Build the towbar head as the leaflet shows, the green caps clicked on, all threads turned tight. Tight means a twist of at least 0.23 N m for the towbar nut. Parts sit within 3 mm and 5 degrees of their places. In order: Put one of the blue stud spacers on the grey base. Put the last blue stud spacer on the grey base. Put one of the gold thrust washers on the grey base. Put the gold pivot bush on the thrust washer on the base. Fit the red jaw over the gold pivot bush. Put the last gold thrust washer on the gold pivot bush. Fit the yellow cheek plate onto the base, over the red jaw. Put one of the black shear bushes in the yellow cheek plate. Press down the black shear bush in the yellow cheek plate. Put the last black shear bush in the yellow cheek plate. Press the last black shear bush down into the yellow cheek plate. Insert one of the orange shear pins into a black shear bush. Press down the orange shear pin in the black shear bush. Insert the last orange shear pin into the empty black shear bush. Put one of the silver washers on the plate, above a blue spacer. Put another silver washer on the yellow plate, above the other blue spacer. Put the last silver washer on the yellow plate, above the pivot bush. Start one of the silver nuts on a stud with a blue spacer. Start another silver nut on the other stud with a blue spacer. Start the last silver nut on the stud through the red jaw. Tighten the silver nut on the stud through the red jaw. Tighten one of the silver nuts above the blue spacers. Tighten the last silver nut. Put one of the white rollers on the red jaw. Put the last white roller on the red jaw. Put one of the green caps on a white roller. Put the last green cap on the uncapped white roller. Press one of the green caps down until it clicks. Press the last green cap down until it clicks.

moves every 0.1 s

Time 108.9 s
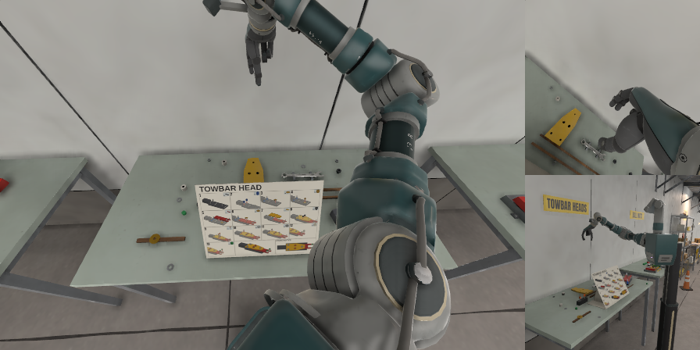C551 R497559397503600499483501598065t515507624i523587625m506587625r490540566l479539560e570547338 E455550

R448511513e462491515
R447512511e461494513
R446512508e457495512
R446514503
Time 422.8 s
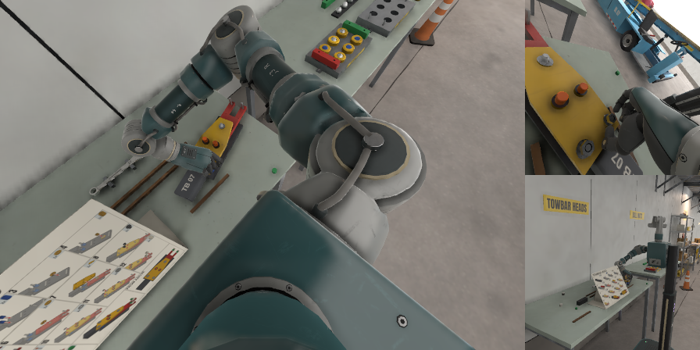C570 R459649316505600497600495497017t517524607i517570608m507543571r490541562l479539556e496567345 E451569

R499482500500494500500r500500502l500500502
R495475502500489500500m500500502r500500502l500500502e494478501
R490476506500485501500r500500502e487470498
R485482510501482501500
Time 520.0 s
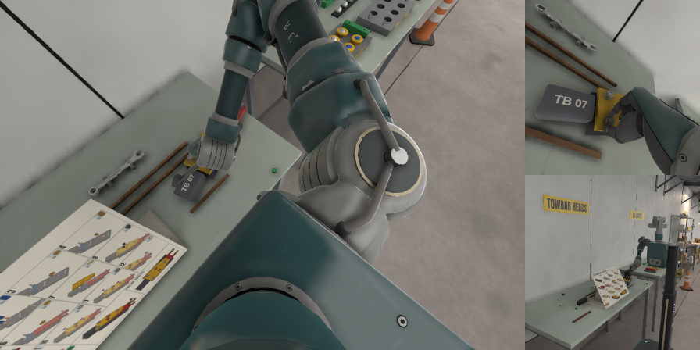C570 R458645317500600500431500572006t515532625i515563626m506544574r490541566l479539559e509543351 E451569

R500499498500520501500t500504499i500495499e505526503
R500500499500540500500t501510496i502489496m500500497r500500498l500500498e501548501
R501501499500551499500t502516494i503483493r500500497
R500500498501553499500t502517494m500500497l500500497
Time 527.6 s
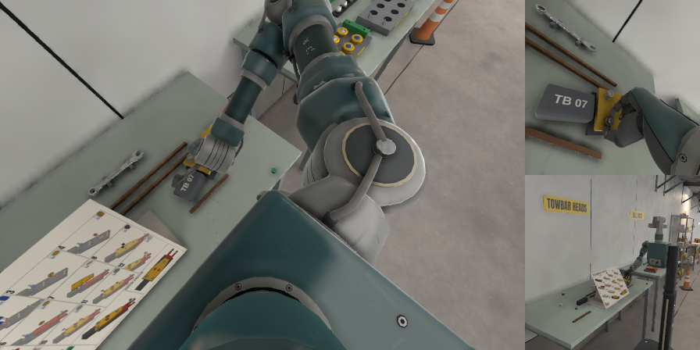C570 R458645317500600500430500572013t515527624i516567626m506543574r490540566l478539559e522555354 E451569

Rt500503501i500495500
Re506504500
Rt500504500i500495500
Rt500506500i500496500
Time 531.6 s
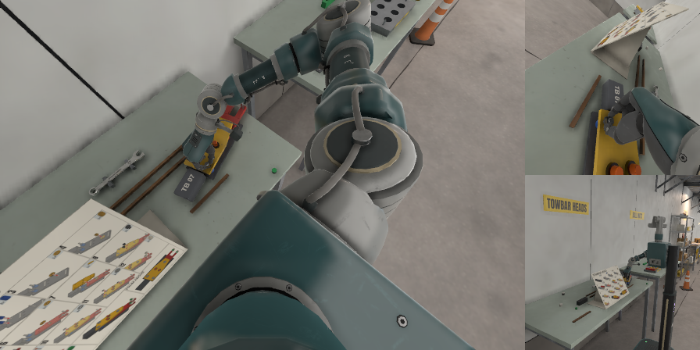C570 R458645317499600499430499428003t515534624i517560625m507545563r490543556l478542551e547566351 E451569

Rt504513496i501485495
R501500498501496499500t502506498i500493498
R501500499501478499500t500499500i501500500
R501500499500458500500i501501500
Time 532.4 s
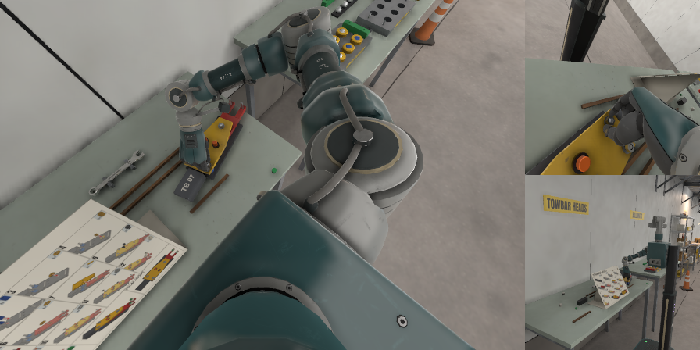C570 R458645317500600500511500401009t516530624i517564625m507545563r490543556l478542551e527570352 E451569

R499499499500446500500m500499502r500499502l500499501
R499499498500446500500t500498500i499501500m500499506r500498504l500498504
R499499498500446500500i499501500r500496505l501497504e458495492
R499499499501446500500m500500506r500498506l501499505
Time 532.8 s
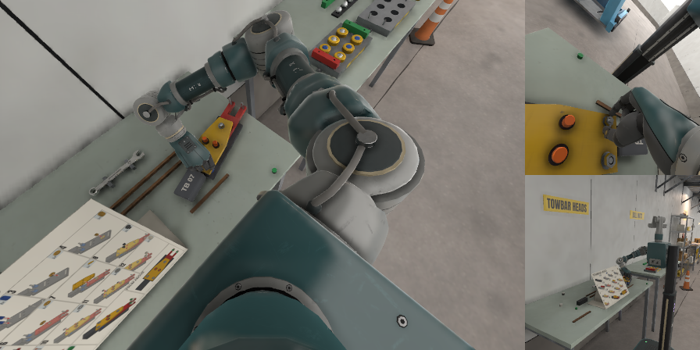C570 R458645317500600499578500437011t515528624i516566625m507543568r490541559l478540554e509570349 E451569

R500500499501446500500i499501500m500500502r500500504
R499500498500447500500m500500502r500501503l500500502e472489492
R499499498500447500500t500499501m500500502r500500502l500500502e474481493
R500499498500446500500r500500502e476473494
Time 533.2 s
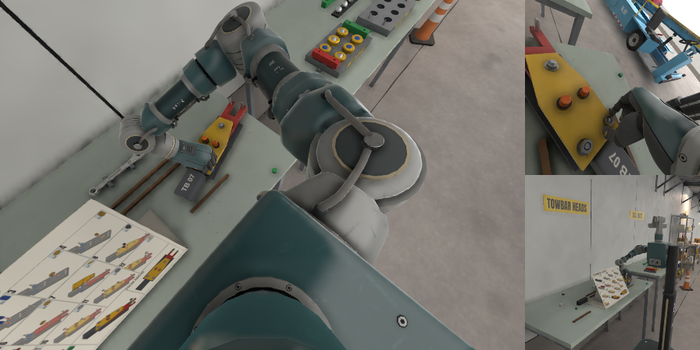C570 R458645317500600499599500510013t515527624i515567625m507543571r490541564l478539557e497565346 E451569

R500499498500446500500m499500502r500500502l501500502
R500499498500447500500m499500502
R501500498500447500500m500500502e496483500
R501500498500447500500e502487502
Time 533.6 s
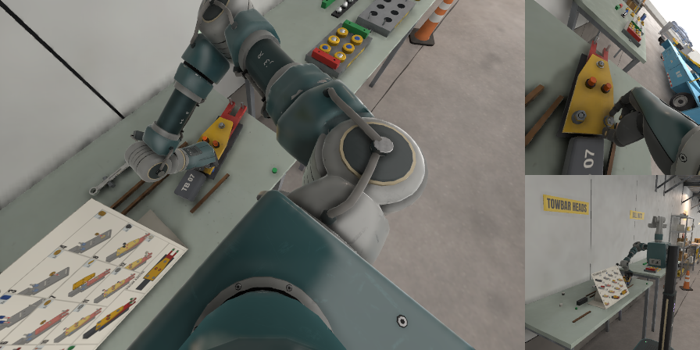C570 R458645317500600500563500578013t515526625i515567625m506543573r490541566l479539559e492557345 E451569

R500499498500447500500
R500499498500447501500
R500499498500447501500
R501500498500447500500
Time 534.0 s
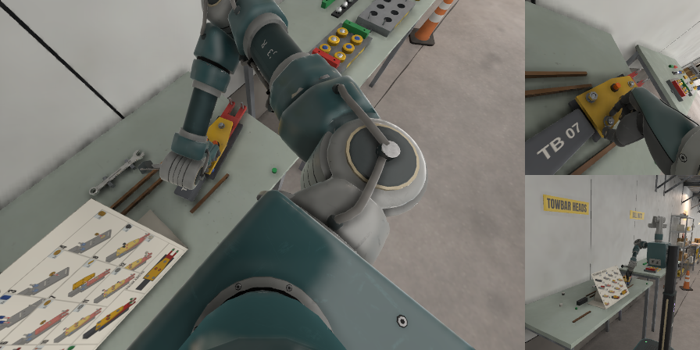C570 R458645317500600500490500600013t515526625i515567625m507543574r490541566l479539559e497550347 E451569

R501500498499447500500
R501499498500451500500
R500498499500469501500e567527518
R499499499500488501500e572553516
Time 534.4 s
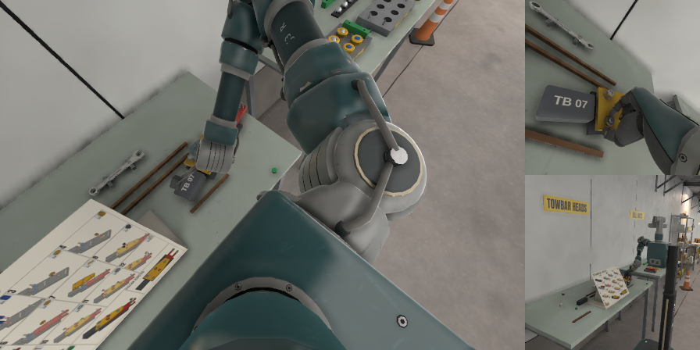C569 R458645316500600500431501573013t515526625i515567625m507543574r490541566l479539559e513547353 E451569

hold
hold
hold
hold
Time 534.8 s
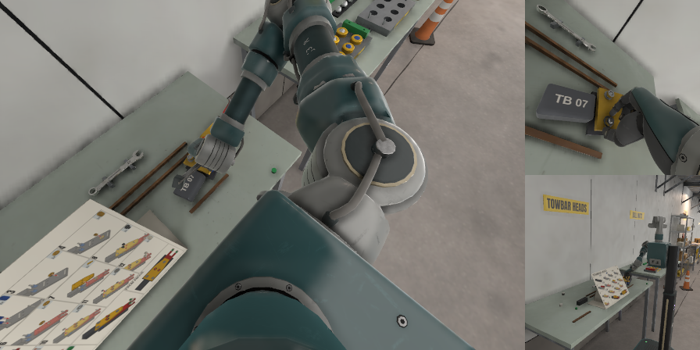C570 R458645316500600500430500572013t515526625i515567625m507543574r490541566l479539559e522556354 E451569

hold
R502500500
R501499500
hold
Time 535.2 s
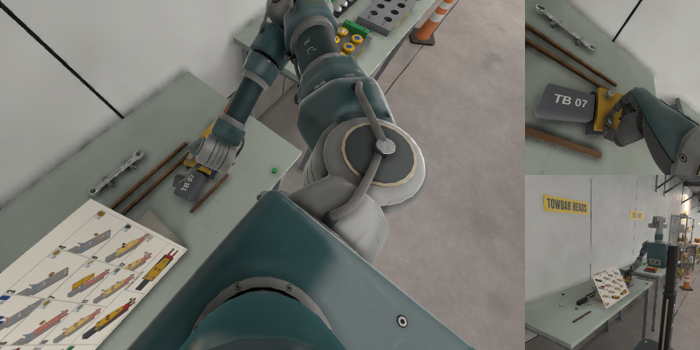C570 R458645317500600500430500572013t515526625i515567625m507543574r490541566l479539559e523556354 E451569

hold
hold
Rt500506500i500496500
Re505504500
Rt499506500i500496500
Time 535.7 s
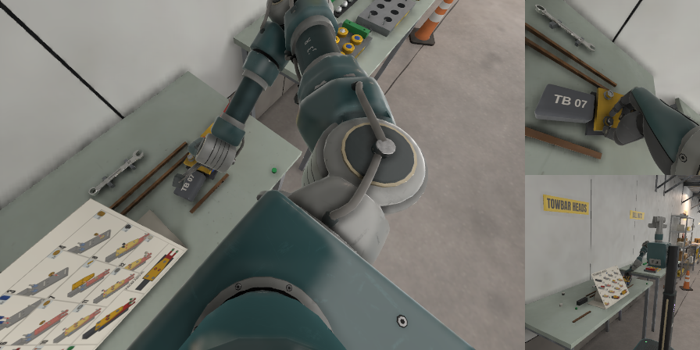C570 R458645317500600500431500572008t515530625i515564625m507543574r490541566l479539559e523556354 E451569

R501500499t500505500i501495500
Rt500501499
Rt500506498i500495499
Rt500513496i501489496m500500497r500500497l500500498
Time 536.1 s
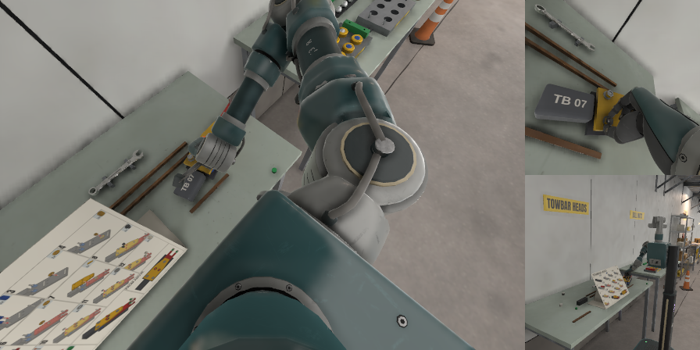C570 R458644317500600500431500572006t516532624i516562626m507543574r490541566l479539559e524556354 E451569

R500500498t501518494i502484494
Rm500500497r500500497l501500497
Rt502517494i503484494m500500497r500500497
R500500499501511500500m500500497l501501498e495511498
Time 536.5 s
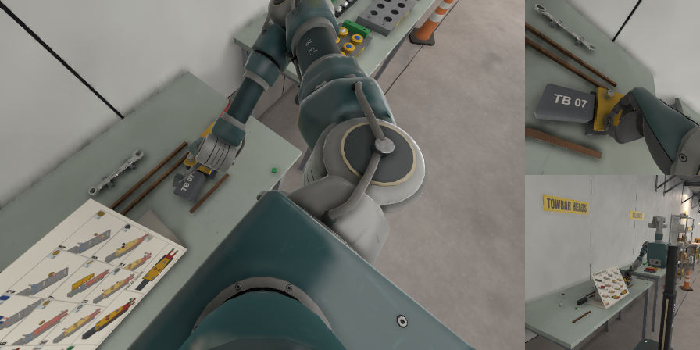C570 R458645317500600500431500572003t515534624i515561625m507543570r490541562l479539556e524557354 E451569

R500500499501532500500m500500497r500500497l500500498
R499500499500548500500e463524491
R499500498500553500500i502485495m500500497r500500497l500500498
R499500498501554499500e460514488
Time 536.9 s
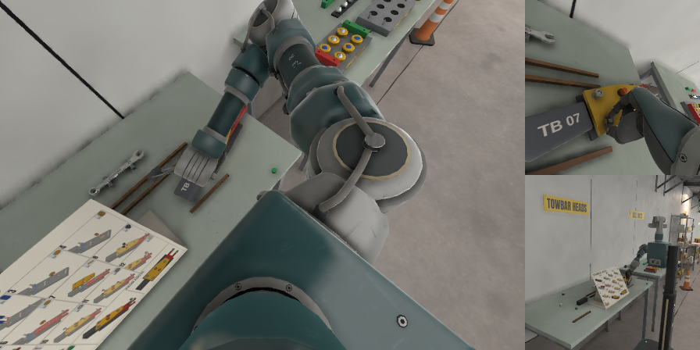C570 R458645317499600499482500598003t513534624i516560625m507543567r490540559l479540554e512566351 E451569

R500500499500554499500e458495488
R499500499501553499500t505517495m500500497r500501498l500501498e459481489
R499500499501553499500e468482490
R500500500500554500500e481488493
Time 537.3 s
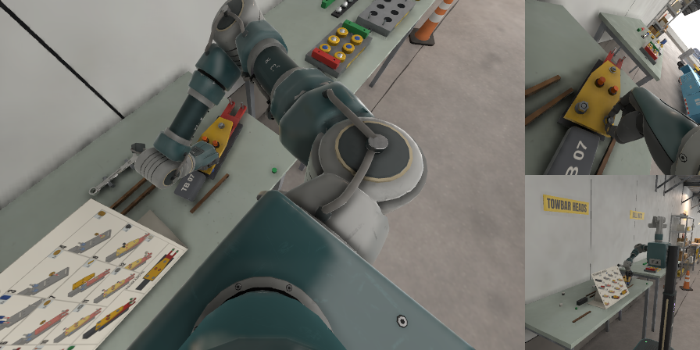C570 R458645317500600500556500583002t513535624i516561625m507544564r490541557l479541552e496562346 E451569

R500500500500555500500t506516494m500501499r499501499l500501499e493497497
R500500500500554500500
R500500500500554500500
R500500501500554500500
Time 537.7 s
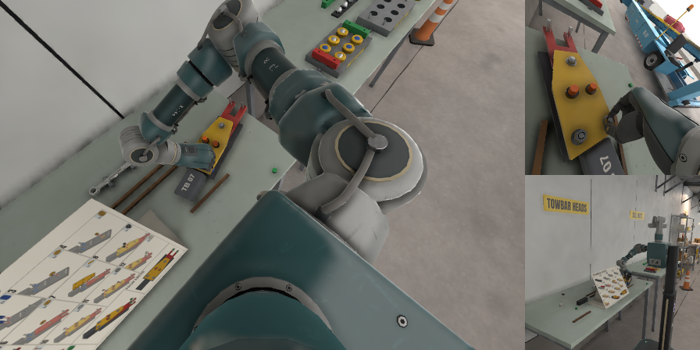C570 R458645317500600500598500519003t515535624i516561625m507544563r490542556l478542551e496564346 E451569

R500500501500554500500
R501500500501553500500
R501501500501553500500
R501501500501554501500
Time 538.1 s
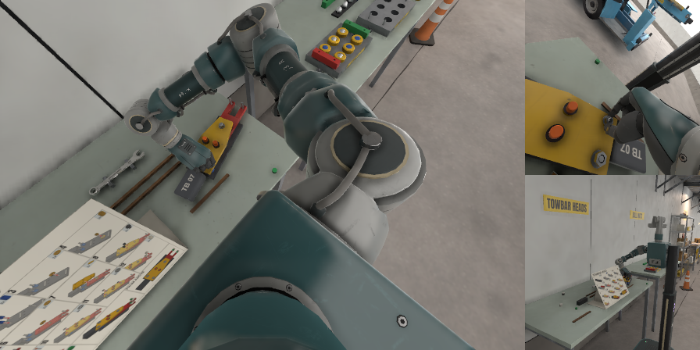C570 R458645317501600500583499445003t515534624i516561625m507544563r490542556l478542551e506568349 E451569

R502500500501554501500
R502500500501554501500
R502501500500554500500
R502501499501554501500
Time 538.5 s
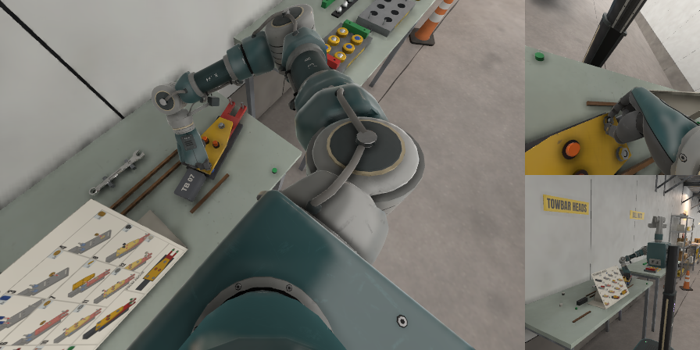C570 R458645317501600500520500402003t515534624i516561625m507544563r490542556l478542551e524569352 E451569

R502501499501554501500
R502501499501553501500t506516495r500501499
R502501499501552501500
R502501498501542501500
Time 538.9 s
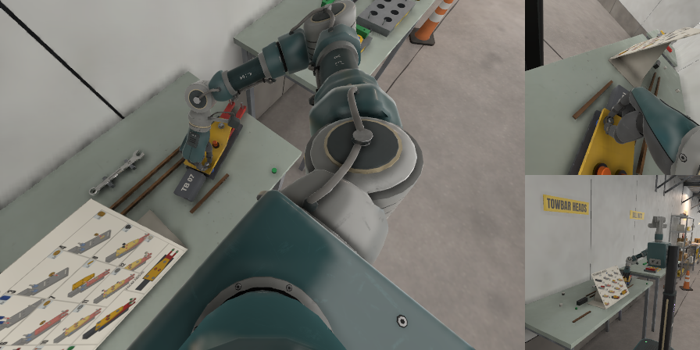C570 R458645317501600500446500416003t516535624i516561625m507544563r490543556l478542551e543567352 E451569

R502500498500523501500
hold
hold
Rt503513496i502487496
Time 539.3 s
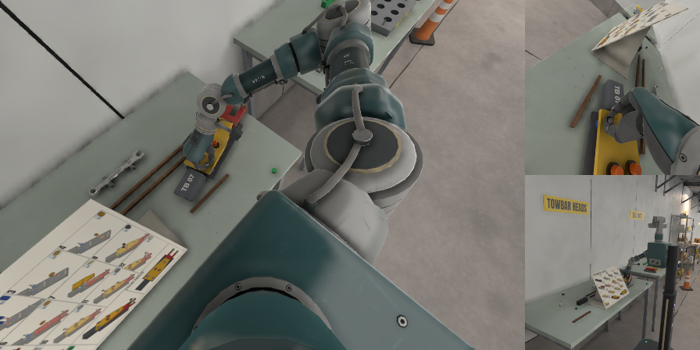C570 R458645317500600499430499428003t517535624i516561625m507544563r490543556l478542551e547566351 E451569

R501500499501496500500t501505499i501495499
R501500499501479500500t499500500i500501500
R501500499501460500500t500499500i500501500e471503504
R500500499500449500500t500498500i500501500
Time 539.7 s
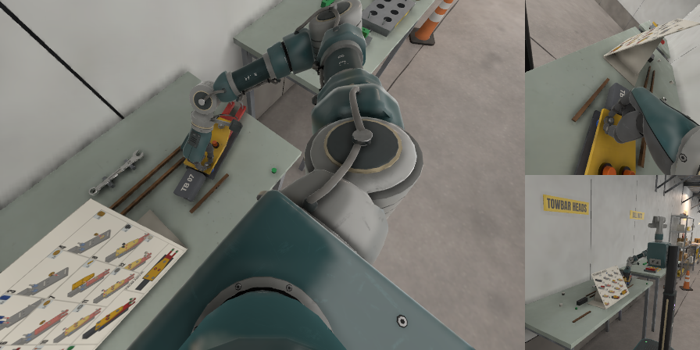C570 R458645317500600500453500412005t516534624i516564626m507544563r490543556l478542551e541567352 E451569

R499500500500447500500t500497500i500501500
R499500499500446501500t500495500i500503500
R499499499500446501500i500503499
R499499499500446500500
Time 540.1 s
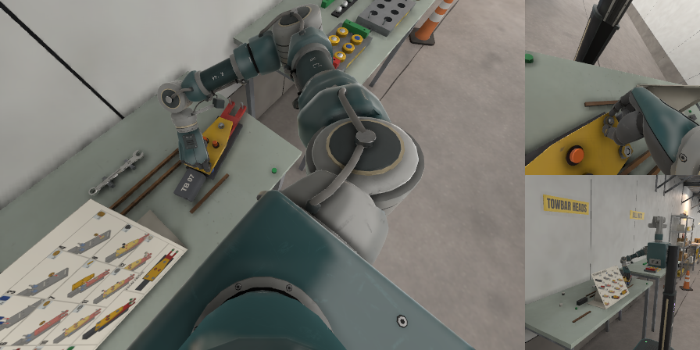C570 R458645317499600500528500404011t517529624i516567626m507544563r490543556l478542551e523569352 E451569

R499499499500446499500t500498500i500500499m500499503r500499502l500499501
R499500499501446499500t499499500i499499500m500499506r500498506l501498505
R499500499501446500500t499499500m499500507r500499504l500499504e463494491
R500500499500446500500t499499500m499500506r500499503l501498504
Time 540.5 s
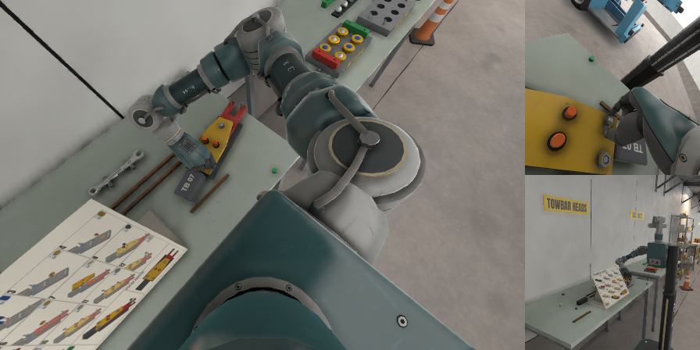C570 R458645317500600499588500452012t516528624i515567625m507543568r490541560l478540554e506569348 E451569

R500499499500446500500t499499500m500500505r500499505l500499504
R499499498500447501500m500499503l501499504e475484493
R499499498500447501500m500500502r500500504l500501503e477477494
R500500498500447500500m500501502l501500502
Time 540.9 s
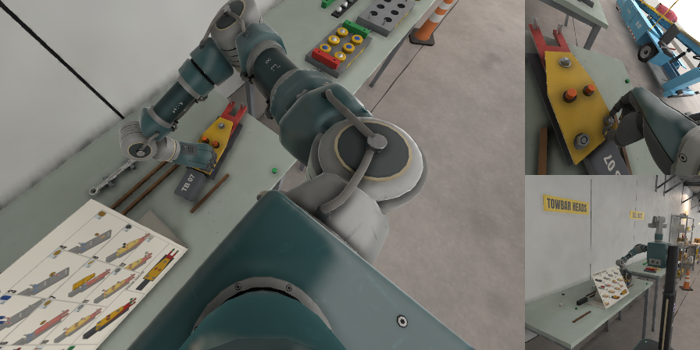C570 R458645317499600499596501528012t515527624i515567625m506543572r490540565l479539559e495562346 E451569

R501500498500447500500m500501502r500500501l500500501e488483496
R501499498500447500500
R500499498500447500500e501485502
R500499498500447500500
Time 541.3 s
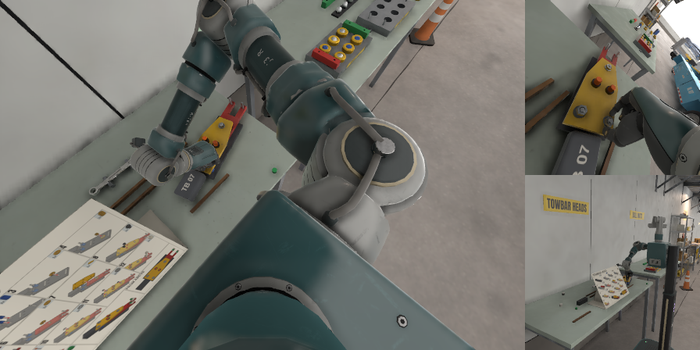C570 R458645317500600500549500587013t515527624i515567625m506544574r490540566l478539560e493555345 E451569

R501500498500447500500
R501500498500447501500
R501500498500447501500
R500499498499447500500
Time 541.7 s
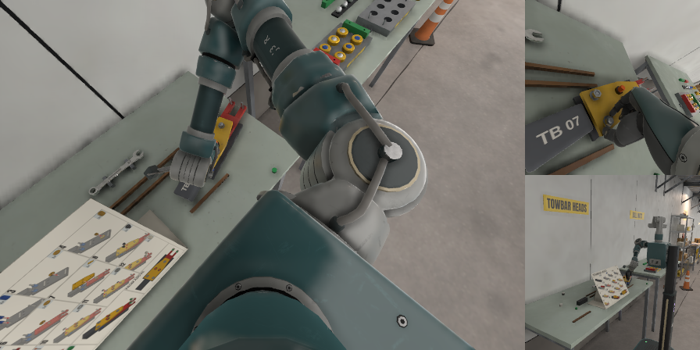C570 R459645317500600500473500596013t515527624i515567625m506544574r490540566l478539560e499547348 E451569

R500499499500449500500
R500498499501466501500
R500499499
R499500499500498500500
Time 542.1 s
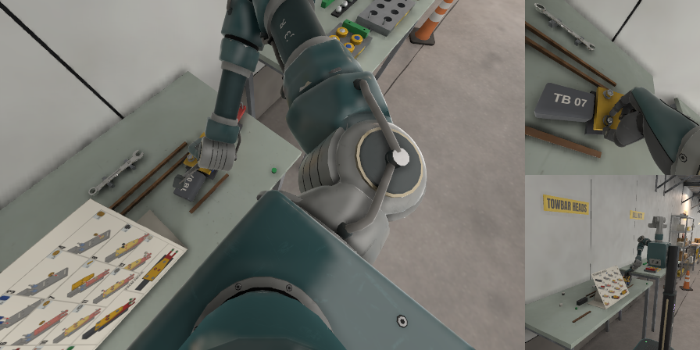C570 R459645317500600500430500572013t515527624i515567625m506544574r490540566l478539560e507541350 E451569

R499500499
hold
hold
hold
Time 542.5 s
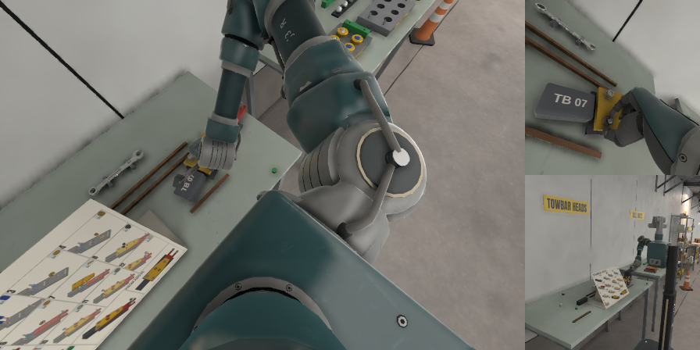C570 R459645317501600500430500572013t515527624i515567625m506544574r490540566l478539560e507541351 E451569

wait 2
R499499498
R498499498
hold
R499500498
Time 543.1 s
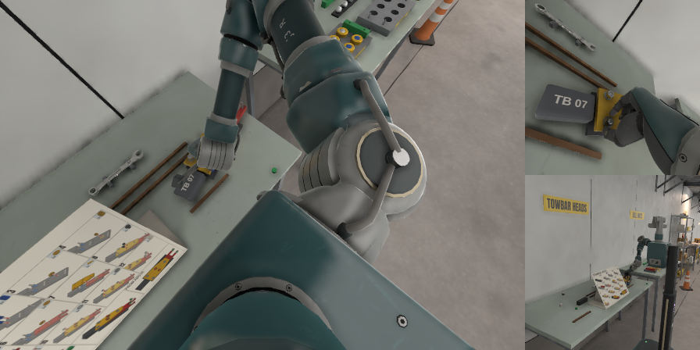C570 R458645317500600500431500572013t515527624i515567625m506544574r490540566l478539560e507541350 E451569

Re553548513
Re553548513
Re563560514
hold
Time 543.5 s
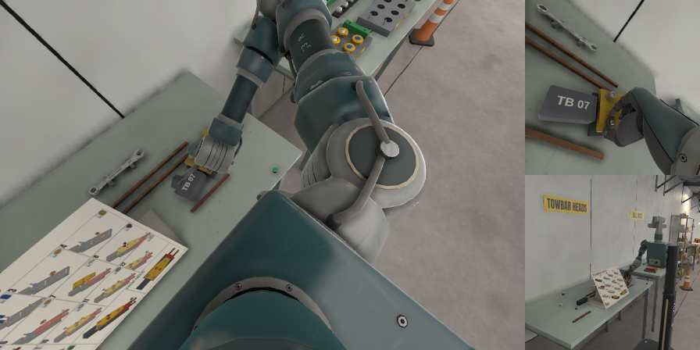C570 R458645317501600500431501572013t515527624i515567625m506544574r490540566l478539560e521555354 E451569

hold
Rt500504500i500496500e505503501
Rt500505500
Ri500496500
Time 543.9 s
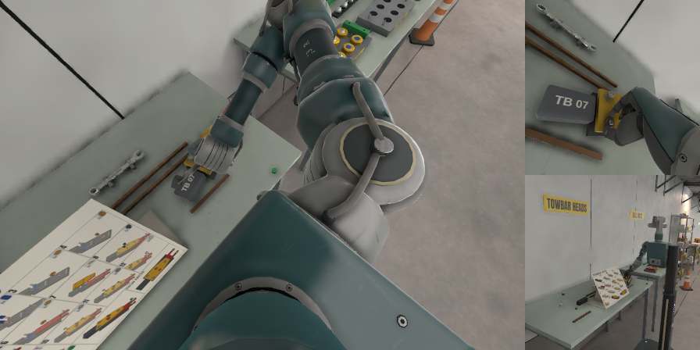C570 R458645317500600500430500572009t515530624i515564625m506544574r490540566l478539560e523557354 E451569

R502499499500503500500t500504500i501496500e505506500
R501500499500518500500t500499500i501496500e493517497
R500500498500534500500t500502499i500498499
R499500498500543500500t500507498i501493498m500500498r500500499l501500498e465518492
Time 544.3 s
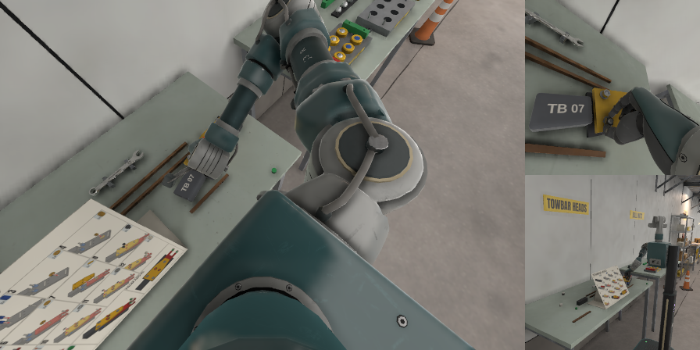C570 R458645317500600499450500587007t515531624i516562626m506544574r490540566l478539560e519563353 E451569

R499500497501541500500t501512496i502489496m500500497r500500497
R500499498501526500500t501514496i502486495l501500497
R501499498501510500500t503515495i502485494m500500497r500500497
Rm500500497r500500497l501500497
